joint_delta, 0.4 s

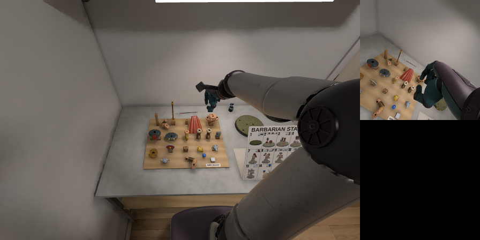R joints 30 10 27 110 15 27 -18, 530 15 355, -1 12 -99, 100 8 0, 7, tips 18 31 106, 18 63 108, 6 43 75, -10 40 66, -22 39 59. Torso joints 804. Base. Camera 20 151 848, 66 -2 -75, -3 -100 0

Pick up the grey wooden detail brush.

R500502501500498497502501t500500500i500500499m500500500r500500500l500500500 T457 B500500500
